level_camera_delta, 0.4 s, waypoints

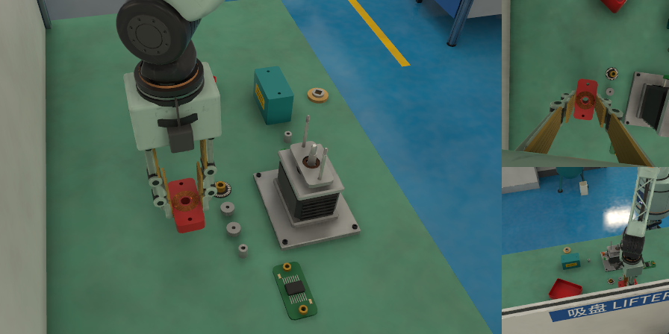R -88 649 534, 2 100 0, 96 -2 27, 47. Base. Camera 732, 3 73 68, 100 -3 0

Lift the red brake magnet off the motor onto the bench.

R493551499500500502492 B500500500
